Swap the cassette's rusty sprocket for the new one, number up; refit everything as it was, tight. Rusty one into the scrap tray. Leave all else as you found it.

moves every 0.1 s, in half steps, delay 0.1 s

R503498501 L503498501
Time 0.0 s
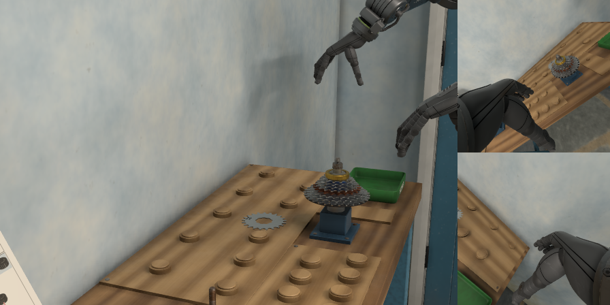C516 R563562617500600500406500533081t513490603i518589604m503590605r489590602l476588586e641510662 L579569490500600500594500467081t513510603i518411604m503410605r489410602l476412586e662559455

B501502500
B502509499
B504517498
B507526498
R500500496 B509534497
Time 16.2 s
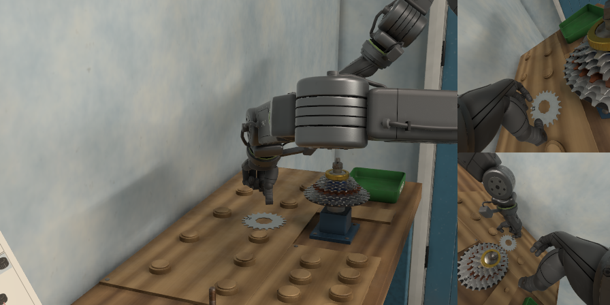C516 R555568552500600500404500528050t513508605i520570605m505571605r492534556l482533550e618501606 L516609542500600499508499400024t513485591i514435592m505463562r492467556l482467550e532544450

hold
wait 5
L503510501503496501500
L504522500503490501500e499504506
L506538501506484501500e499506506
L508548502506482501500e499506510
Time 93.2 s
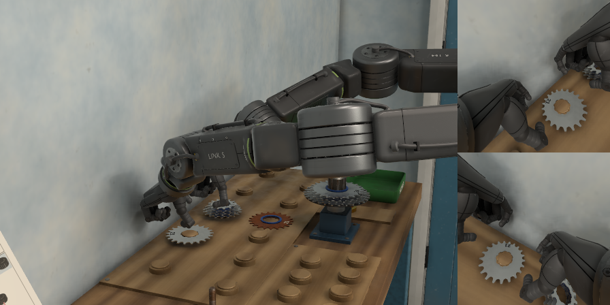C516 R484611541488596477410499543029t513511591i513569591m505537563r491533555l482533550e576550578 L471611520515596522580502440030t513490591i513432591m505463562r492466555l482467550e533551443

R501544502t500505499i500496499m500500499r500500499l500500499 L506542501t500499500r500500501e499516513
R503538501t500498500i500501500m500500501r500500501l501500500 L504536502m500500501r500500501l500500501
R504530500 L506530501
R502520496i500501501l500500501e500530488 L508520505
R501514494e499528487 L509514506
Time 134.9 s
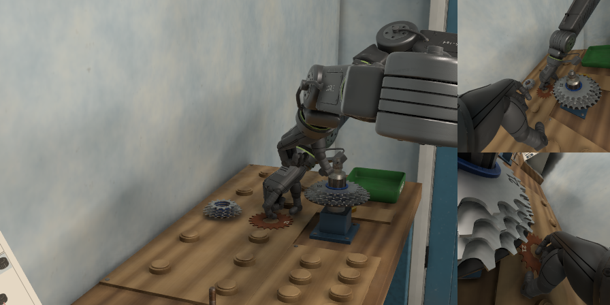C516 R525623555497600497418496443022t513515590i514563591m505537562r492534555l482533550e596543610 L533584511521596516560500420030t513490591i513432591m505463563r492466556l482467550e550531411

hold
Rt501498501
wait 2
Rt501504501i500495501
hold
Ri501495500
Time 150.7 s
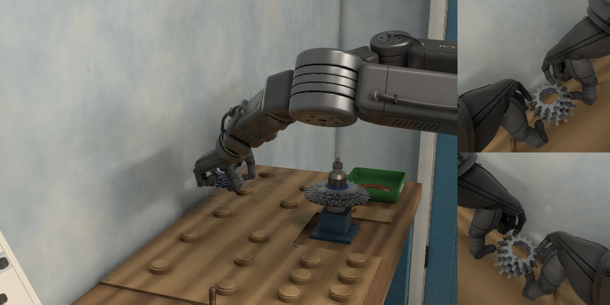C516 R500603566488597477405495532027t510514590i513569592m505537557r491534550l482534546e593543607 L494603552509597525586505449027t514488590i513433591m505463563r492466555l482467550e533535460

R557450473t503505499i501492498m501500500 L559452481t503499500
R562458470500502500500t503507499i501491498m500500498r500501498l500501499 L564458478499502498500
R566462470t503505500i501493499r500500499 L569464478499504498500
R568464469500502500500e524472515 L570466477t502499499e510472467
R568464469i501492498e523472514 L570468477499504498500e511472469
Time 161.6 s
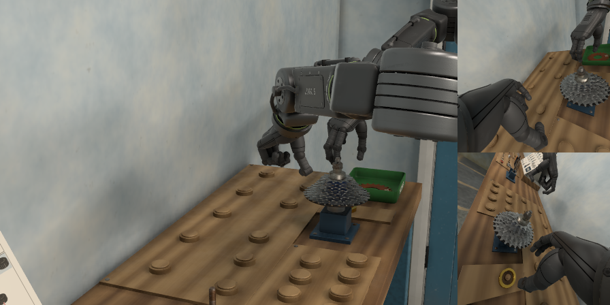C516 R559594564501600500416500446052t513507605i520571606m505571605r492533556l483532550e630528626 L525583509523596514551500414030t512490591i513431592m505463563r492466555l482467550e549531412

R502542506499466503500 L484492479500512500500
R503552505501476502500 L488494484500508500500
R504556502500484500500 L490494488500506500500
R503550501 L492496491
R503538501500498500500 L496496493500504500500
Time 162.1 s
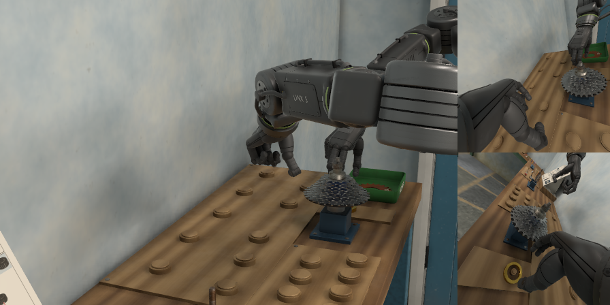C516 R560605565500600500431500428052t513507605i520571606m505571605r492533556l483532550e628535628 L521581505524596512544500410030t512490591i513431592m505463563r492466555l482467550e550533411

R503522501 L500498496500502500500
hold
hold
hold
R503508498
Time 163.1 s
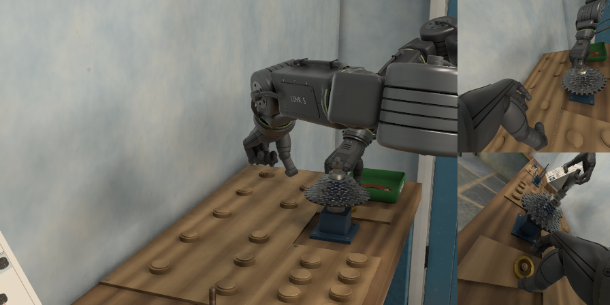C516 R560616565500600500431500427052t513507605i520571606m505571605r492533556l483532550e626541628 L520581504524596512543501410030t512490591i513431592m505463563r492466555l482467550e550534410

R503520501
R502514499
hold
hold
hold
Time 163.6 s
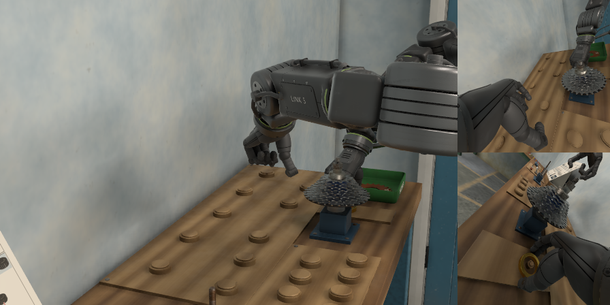C516 R560620565500600500431500427052t513507605i520571606m505571605r492533556l483532550e625544628 L520581504524596512543501410030t512490591i513431592m505463563r492466555l482467550e550534410

hold
Rt500504500i500495500m500494500
Rt500509500i500490500m500489500
Rt500510500i500489500m500490500
Rt500509500i500495500
R503500501t500503499i500499499m500498499
Rt501510498i499496499m500495498r500500498l500500498
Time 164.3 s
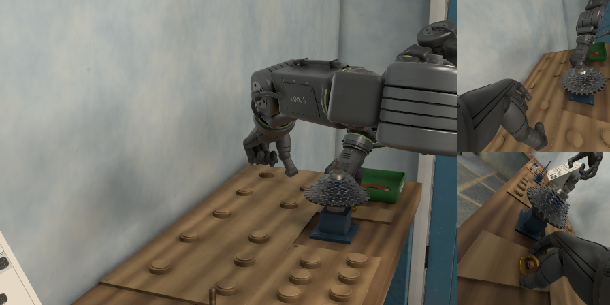C516 R560619565500600500431500427040t513511605i520563606m505564606r492533556l483532550e625544628 L520581504524596512543501410030t512490591i513431592m505463563r492466555l482467550e550534410

Rt501517497i499492499m500491497
Rt501518496i499492498r500500497
Rt501519496i499490498m500489497l501500498
Rr500500498
Rr500500498l501500498
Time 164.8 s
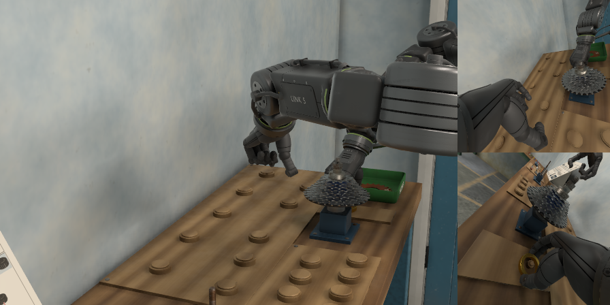C516 R560620565500600500431500427038t513513604i520562605m505564605r492533553l483533548e625544628 L520581504524596512543501410030t512490591i513431592m505463563r492466555l482467550e550534410

Rr500500498l500500498
hold
Rr500500498l500500498
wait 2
R502492499r500501499l500501499
R502484499
R502466499
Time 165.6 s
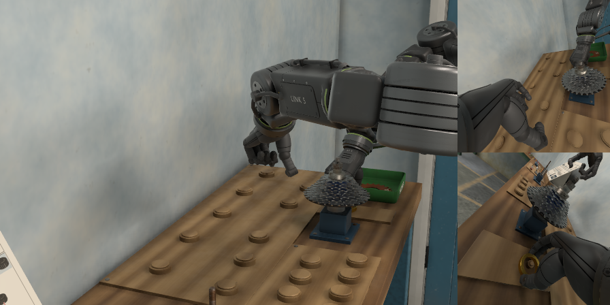C516 R560619565500600500431500427038t513513604i520562605m505563605r492533549l482533544e625544628 L520581504524596512543501410030t512490591i513431592m505463563r492466555l482467550e550534410

R502446499r499501499l500501499
R502422499
R502406499
R502394499e523456499
R502394496500496500500e516456495
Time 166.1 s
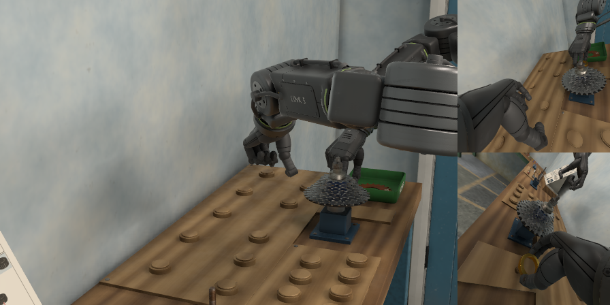C516 R560607565500600500431500427038t513513604i520562605m505563605r491535548l482534543e629539628 L520581504524596512543501410030t512490591i513431592m505463563r492466555l482467550e550534410

R500404488500490500500r500501499l500501500
R494420480500484500500
R490442469499474498500
R487460461499466498500
R484470456500462500500
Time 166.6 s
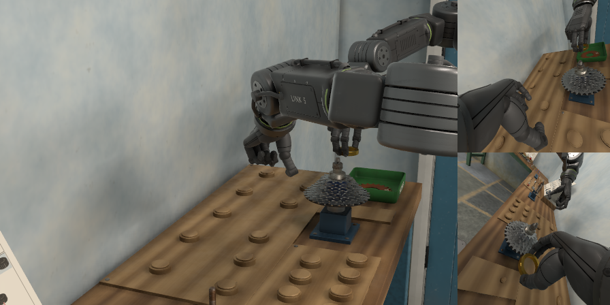C516 R559587562500600500438500421038t513513604i520562605m505563605r491536547l482535543e629531627 L520581504524596512543501410030t512490591i513431592m505463563r492466555l482467550e550534410

R484476453500460500500
R485476450498460501500
R484478449498462501500e438496470
R481482444498470501500
R479488440500478500500
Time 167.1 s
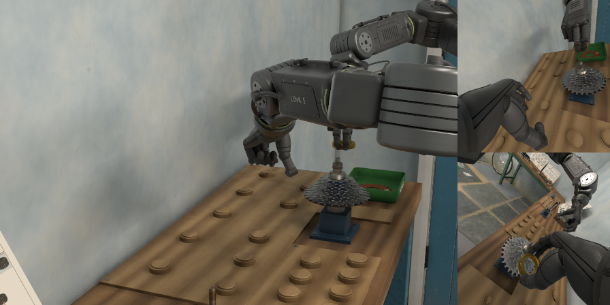C516 R555580550500600500467500406038t513513604i520562605m505563605r491536547l482535543e614530621 L520581504524596512543501410030t512490591i513431592m505463563r492466555l482467550e550534410

R480498439500486500500
R482508445
R487522461
R494532475e476508485
R498538489e486510492
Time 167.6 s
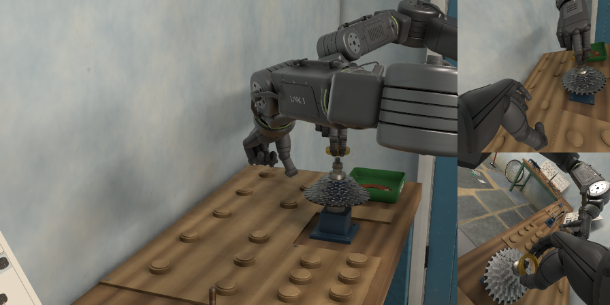C516 R550581539501600500475501403038t513513604i520562605m505563605r491536547l482535543e605530615 L520581504524596512543501410030t512490591i513431592m505463563r492466555l482467550e550534410

R502536496
R503526501
R503518501
hold
hold
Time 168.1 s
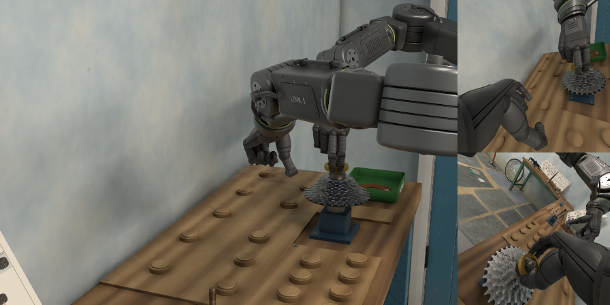C516 R550589537500600500475500403038t513513604i520562605m505563605r491536547l482535543e603532614 L520581504524596512543501410030t512490591i513431592m505463563r492466555l482467550e550534410

hold
hold
hold
R504498502
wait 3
R503504501
R504508500
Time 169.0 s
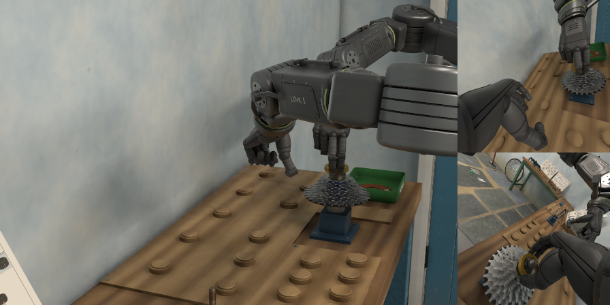C516 R550589538500600500475500403038t513513604i520562605m505563605r491536547l482535543e603532614 L520581504524596512543501410030t512490591i513431592m505463563r492466555l482467550e550534410

R504510500
R504510500
R502510499
R502508499500504500500
R503504501500516500500
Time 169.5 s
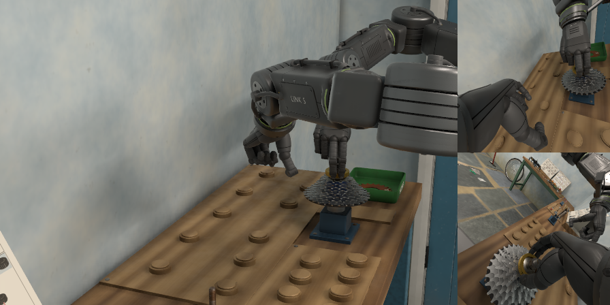C516 R550591537500600500475500403038t513512604i520562605m505563605r491536547l482535543e603533614 L520581504524596512543501410030t512490591i513431592m505463563r492466555l482467550e550534410

R501504502500530500500
R501504502500540500500e511460495
R501504502500544500500
R501504502500544500500
R501504502500544500500
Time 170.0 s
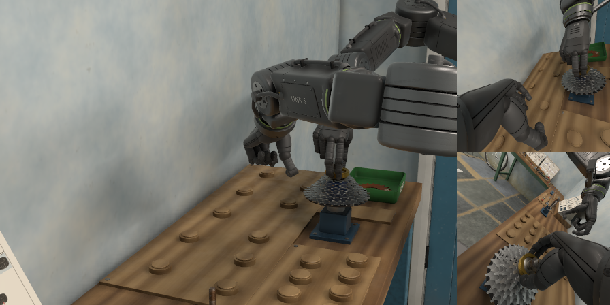C516 R550591537500600500452500412037t513512604i520562605m506563605r491536547l482535543e605525613 L520581504524596512543501410030t512490591i513431592m505463563r492466555l482467550e550534410

R501504502500544500500
R503504501500546500500
R504504502500546500500e499456472
R504504502500546500500
R504504502500544500500t503520497i499492499r500501500
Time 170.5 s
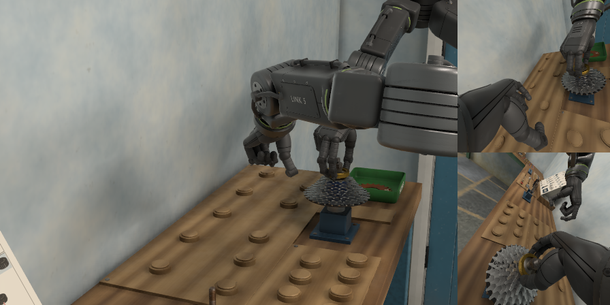C516 R550591537500600500427500431037t512512604i520561605m506563605r491536547l482535543e606516609 L520581504524596512543501410030t512490591i513431592m505463563r492466555l482467550e550534410

R504504502500544500500
R504504502500544500500
R504504502500546500500
R503504501500546500500e480502484
R503504501500544500500
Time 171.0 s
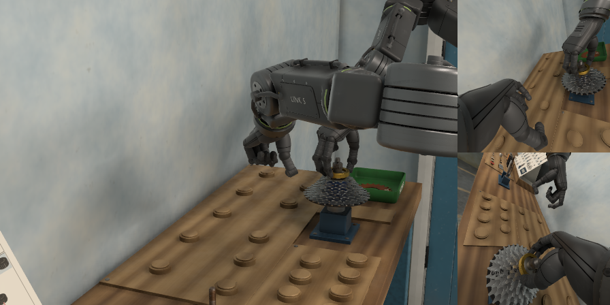C516 R550591537500600500409500459037t512513604i520562605m506564605r492536547l482535543e604515607 L520581504524596512543501410030t512490591i513431592m505463563r492466555l482467550e550534410

R503504501500530500500
hold
R504504502
Rt504519496i499491498m499488497
hold
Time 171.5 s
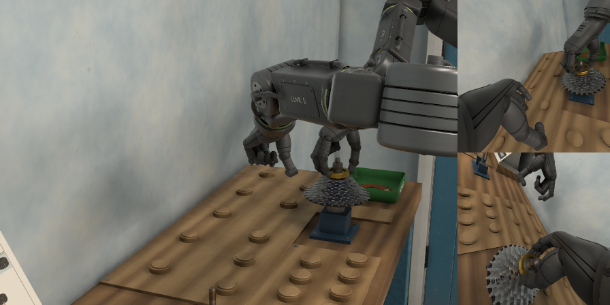C516 R550591537500600499402500478037t512513604i520562605m506564605r492536547l482535543e602515605 L520581504524596512543501410030t512490591i513431592m505463563r492466555l482467550e550534410

R503498501500500500500
hold
hold
R503500501
Rt502516498i499492499m500491498
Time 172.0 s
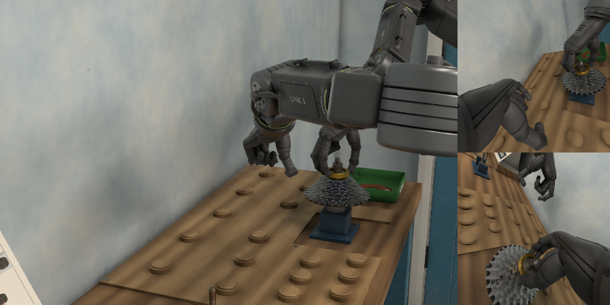C516 R550591537500600500402500478037t513513604i520562605m505563605r492536547l482535543e602515605 L520581504524596512543501410030t512490591i513431592m505463563r492466555l482467550e550534410

Rt501507499i499497499m500496499
Rt500499500i500501500m500501500
Rt500499500i500501500
Rt500499500i500502500m500501500
Rt500498500i500502500m500502500
Rt500496500i500505500m500505500
Rt500491500i500510500m500510500r500500503l500500502
Rt500490500i500512500m500512500r500498505l500498504
Rt500493500m500508500r500497504l501498505
Rt500497500r500499504l500499503
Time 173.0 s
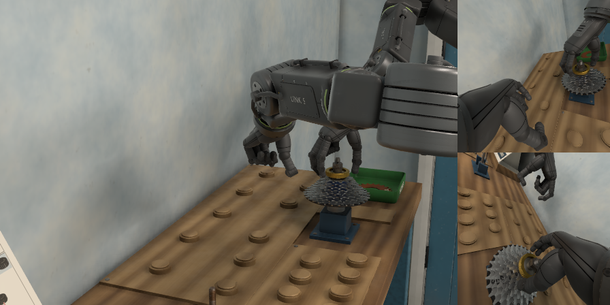C516 R550591537500600500402500478059t513503605i520574605m505575606r492536550l482535545e602515605 L520581504524596512543501410030t512490591i513431592m505463563r492466555l482467550e550534410

Rr500500504
Rl500500501
R486502497l500500501
R466506495
R464506485l500500501
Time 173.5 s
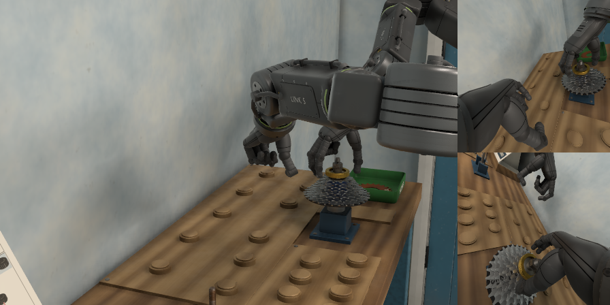C516 R549591537500600500402500478066t513500605i520578605m505578605r492534555l482533548e602515605 L520581504524596512543501410030t512490591i513431592m505463563r492466555l482467550e550534410

R477504475
R481500470t500506501l501500501
R476500470t501510501
R465500479t499512501
R461500494t496512501l500499500e484500479
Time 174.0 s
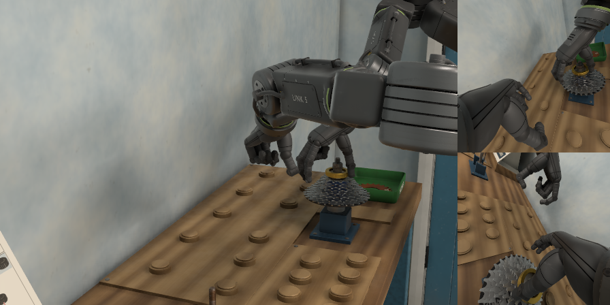C516 R543592532500600500402500478073t516493604i520578605m505578605r492534555l482533550e596516600 L520581504524596512543501410030t512490591i513431592m505463563r492466555l482467550e550534410

R464500511t494511501e494500490
R470498524501500502500t492508501e500500500
R484498534t490504500
R494498539t491500500
R508500538t492496499
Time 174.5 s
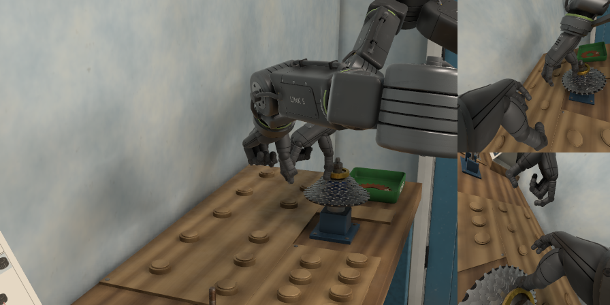C516 R535592533500600500402500479057t515508605i520578605m505578605r492534555l482533550e594516598 L520581504524596512543501410030t512490591i513431592m505463563r492466555l482467550e550534410

R518500536t494493499
R531500526500500500500t496490499
R538500516t499488499
R542500502t502487499
R539498487t505488499
